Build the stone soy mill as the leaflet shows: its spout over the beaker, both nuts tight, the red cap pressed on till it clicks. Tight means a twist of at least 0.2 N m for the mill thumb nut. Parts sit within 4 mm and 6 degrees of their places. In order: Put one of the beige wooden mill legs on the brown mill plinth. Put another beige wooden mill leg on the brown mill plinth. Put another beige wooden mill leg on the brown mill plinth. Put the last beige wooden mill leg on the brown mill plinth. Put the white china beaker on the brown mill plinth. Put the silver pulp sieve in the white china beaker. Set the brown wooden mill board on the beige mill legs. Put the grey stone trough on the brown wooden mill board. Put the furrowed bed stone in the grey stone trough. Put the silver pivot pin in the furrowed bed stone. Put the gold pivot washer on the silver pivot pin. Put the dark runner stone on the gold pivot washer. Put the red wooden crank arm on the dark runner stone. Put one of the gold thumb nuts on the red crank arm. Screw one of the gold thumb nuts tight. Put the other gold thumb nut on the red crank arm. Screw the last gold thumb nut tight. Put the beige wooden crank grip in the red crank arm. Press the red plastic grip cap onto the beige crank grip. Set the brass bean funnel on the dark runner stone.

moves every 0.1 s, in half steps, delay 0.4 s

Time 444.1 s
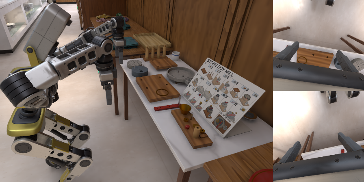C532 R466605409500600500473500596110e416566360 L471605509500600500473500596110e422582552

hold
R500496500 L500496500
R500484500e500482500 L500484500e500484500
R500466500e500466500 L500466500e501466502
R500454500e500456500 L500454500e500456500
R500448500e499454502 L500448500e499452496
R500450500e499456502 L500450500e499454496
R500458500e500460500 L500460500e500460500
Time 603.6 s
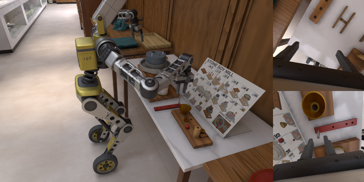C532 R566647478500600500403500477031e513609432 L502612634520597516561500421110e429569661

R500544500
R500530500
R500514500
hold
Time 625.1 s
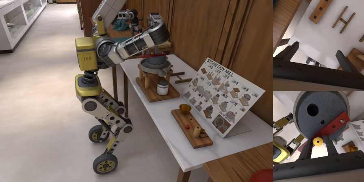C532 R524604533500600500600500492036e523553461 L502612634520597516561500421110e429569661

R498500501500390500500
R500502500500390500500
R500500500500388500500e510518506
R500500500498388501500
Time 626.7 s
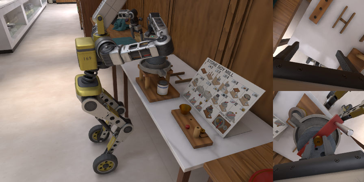C532 R524604534500600500404500528025e531568464 L502612634520597516561500421110e429569661

R500500500500588500500e493482496
R502500499500606500500
R502500499500608500500e488474495
R502500499500608500500
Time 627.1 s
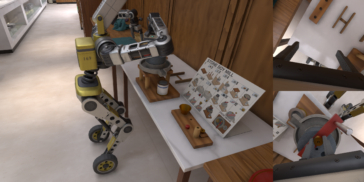C532 R524604534500600500406500535025e531568464 L502612634520597516561500421110e429569661

R502500499499608498500
R502500499499610498500e489476497
R502500499500610500500
R502500499500608500500
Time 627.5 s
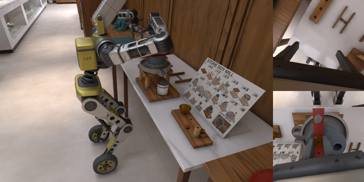C532 R524604534499600500459500591025e529563463 L502612634520597516561500421110e429569661

R502500499499608498500e484474496
R500500500499610498500
R500500500499610498500
R500500500500608500500e485474498
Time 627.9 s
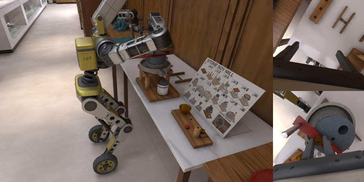C532 R524604533499600500540500592025e527559462 L502612634520597516561500421110e429569661

R500500500500608500500
R500500500500608500500
R500500500500608500500e480472501
R500500500498610501500
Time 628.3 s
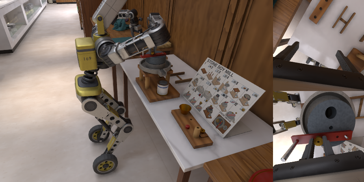C532 R524604533499600500595500532025e524554461 L502612634520597516561500421110e429569661

R500500500498610501500
R500500500500608500500e478470504
R499500498499608498500
R500500500498610501500
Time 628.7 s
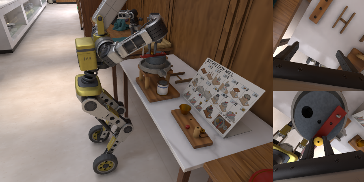C532 R524604533500600501588501452025e520548461 L502612634520597516561500421110e429569661

R500500500498610501500
R500500500500608500500e470466512
R500500500500608500500
R500498500498608501500e484482510
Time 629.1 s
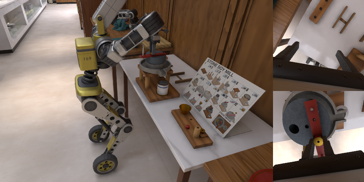C532 R524604533500600501524501403025e515542462 L502612634520597516561500421110e429569661

R500498500498608501500e497496505
R500500500500608500500e493492504
R500500500500602500500
R500498500500564500500
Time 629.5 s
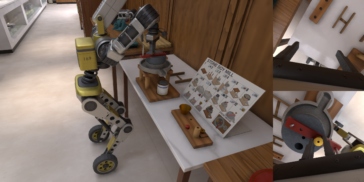C532 R524604534500600501453501412025e509535464 L502612634520597516561500421110e429569661

R500498500500522500500
hold
hold
hold
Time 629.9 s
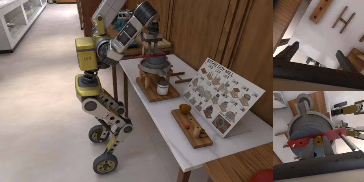C532 R524604534500600500402500478025e507532465 L502612634520597516561500421110e429569661

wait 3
R498498501500500500514
R498498501500500500511
R500498500
hold
R500500500500474500500
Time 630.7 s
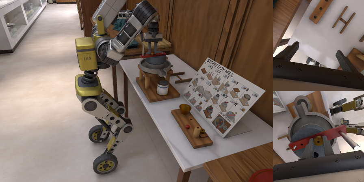C532 R524604534500600500402500482030e506532466 L502612634520597516561500421110e429569661

R500500500500430500500
R499502498500400500500
R499500498500390500500
R500500500500390500500
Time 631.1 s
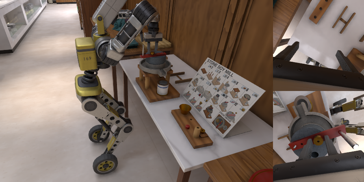C532 R524604534500600500402500480036e506532466 L502612634520597516561500421110e429569661

R500500500500390500500
R502500499500390500500e521526494
R500500500500390500500
R500500500500390500500
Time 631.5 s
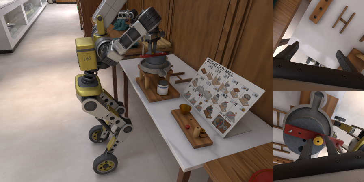C532 R524604533500600500442500418036e512538463 L502612634520597516561500421110e429569661

R500502500500388500500
R502502499500388500500e518526497
R502500499500390500500
R500498500500390500500
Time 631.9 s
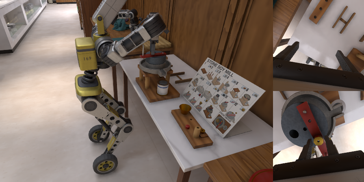C532 R524604534500600500522500402036e518544462 L502612634520597516561500421110e429569661

R500500500500390500500e515524500
R500500500500390500500
R500500500500388500500
R500500500500388500500e513522503
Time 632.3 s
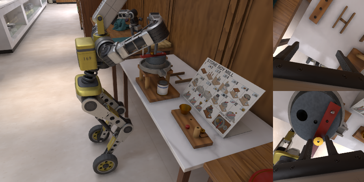C532 R524604533500600500588500452036e522551461 L502612634520597516561500421110e429569661

R501500502500390500500
R501500502500390500500
R500502500500390500500e510520506
R500502500498390501500
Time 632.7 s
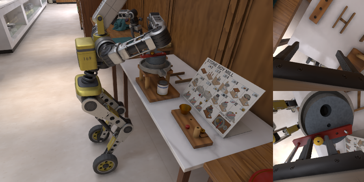C532 R524604533500600500594500534036e526556462 L502612634520597516561500421110e429569661

R500500500500388500500
R500500500500388500500
R500500500500390500500e508516506
R499500502500390500500e501502504
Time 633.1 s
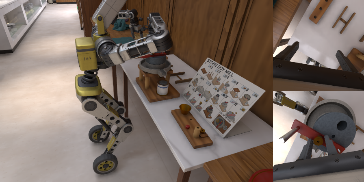C532 R524604533500600500537500593036e528561462 L502612634520597516561500421110e429569661

R498500501498390501500e499496504
R500500500498414501500
R500500500500458500500
R500500500500490500464
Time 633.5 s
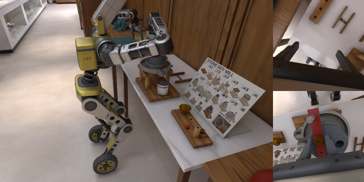C532 R524604534500600500455500589036e530566464 L502612634520597516561500421110e429569661

hold
R500500500
hold
R500500500502526499500
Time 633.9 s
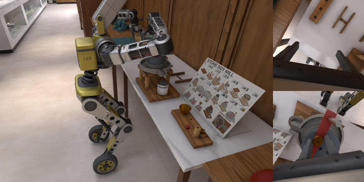C532 R524604534500600499418500557031e531567464 L502612634520597516561500421110e429569661

R500500500500570500500e492482494
R500500500500602500500
R500500500500610500500
R500500500500612500500
R502500499500612500500e488474493
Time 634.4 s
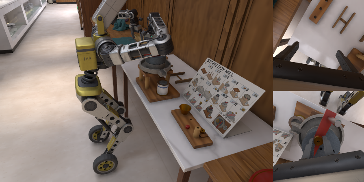C532 R524604534500600500422500563025e531566464 L502612634520597516561500421110e429569661

R502500499499612498500
R500500500499612498500
R500500500499612498500e486476493
R501500498500612500500
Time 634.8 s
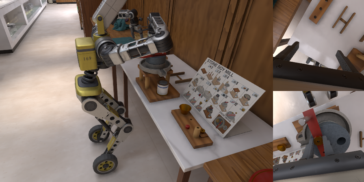C532 R524604534499600500492500600025e529562463 L502612634520597516561500421110e429569661

R501500498500610500500
R500500500498610499500e483470498
R500500500498612499500
R500500500498612501500
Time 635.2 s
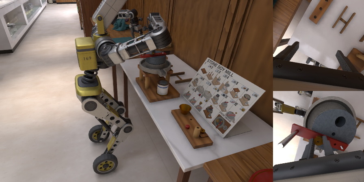C532 R524604534499600500562500579025e526556462 L502612634520597516561500421110e429569661

R499500498500612500500e480472501
R499500498499612498500
R500500500498612501500
R500500500498612501500e479468508
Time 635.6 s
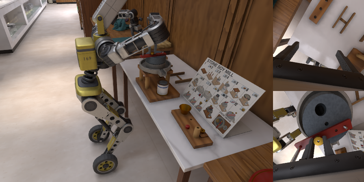C532 R524604533499600500600500506025e522551461 L502612634520597516561500421110e429569661

R500500500498612501500
R500500500498612501500
R500500500500610500500e471466510
R500500500500610500500
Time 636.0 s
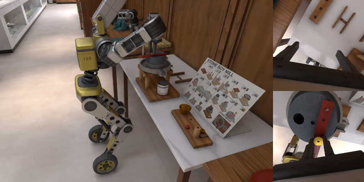C532 R524604533500600501562501421025e518545461 L502612634520597516561500421110e429569661

R500498500498612501500
R500498500498612501500e482482511
R500498500500612500500
R500498500500612500500
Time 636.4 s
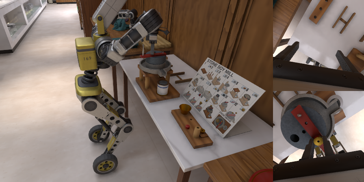C532 R524604534500600501482501402025e513538463 L502612634520597516561500421110e429569661

R500498500500586500500
R500498500500540500500
R500498500500510500500
hold
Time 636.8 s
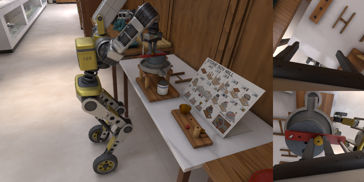C532 R524604534500600500414500449025e508533465 L502612634520597516561500421110e429569661

hold
R500498500500500500515
R500498500500500500511
hold
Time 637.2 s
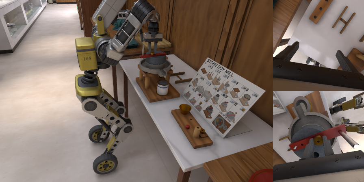C532 R524604534500600500401500486025e504530467 L502612634520597516561500421110e429569661

hold
R499502498500474500500
R499502498500430500500
R500500500500398500500
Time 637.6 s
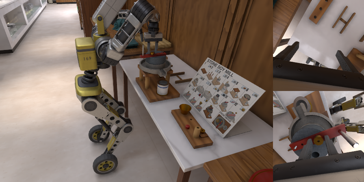C532 R524604534500600500401500486036e504530467 L502612634520597516561500421110e429569661

R500500500500390500500
R500500500500390500500
R500500500500390500500
R500500500500390500500e523526492
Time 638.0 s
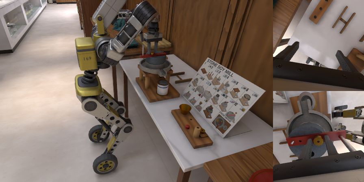C532 R524604533500600500407500462036e507532466 L502612634520597516561500421110e429569661

R500500500500390500500
R500500500500388500500
R502502499500388500500
R502500499500390500500e518526497
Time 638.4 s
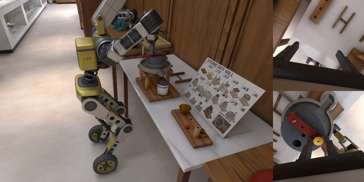C532 R524604533500600500467500406036e514540463 L502612634520597516561500421110e429569661

R500500500500390500500
R500500500500390500500
R500500500500390500500e516524500
R500500500500390500500
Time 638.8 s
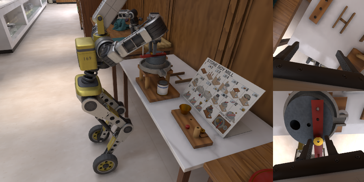C532 R524604533500600500558500418036e519546461 L502612634520597516561500421110e429569661

R500500500500388500500
R500502500500388500500e513522503
R500500500500390500500
R500500500500390500500
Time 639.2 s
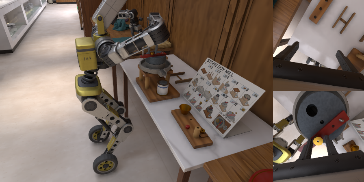C532 R524604533500600500598500478036e523552461 L502612634520597516561500421110e429569661

R501500502500390500500e512522505
R501500502500390500500
R500500500498388501500
R500500500498388501500e510520508
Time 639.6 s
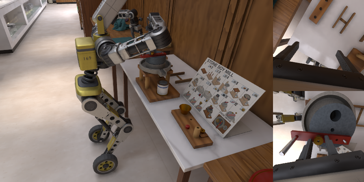C532 R524604533500600500574500567036e526557462 L502612634520597516561500421110e429569661

R501500502500390500500
R498500501500390500500
R498502501500388500500e505512503
R500502500500414500500e496490499
